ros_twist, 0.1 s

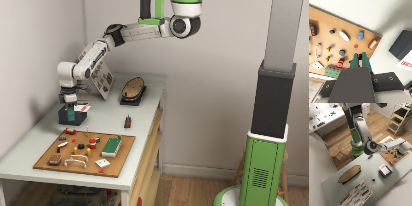R 768 298 962, 0 0 -100, 69 -72 0, 13. Base. Camera -148 1606 1692, 33 -86 -39, -93 -37 2

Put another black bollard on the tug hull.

twist: {linear: {x: -0.043, y: -0.240, z: 0.001}, angular: {x: 0.00, y: 0.00, z: 0.00}}
gripper: {position: 0.011}
cmd_vel: {linear: {x: 0.000, y: 0.000}, angular: {z: 0.00}}
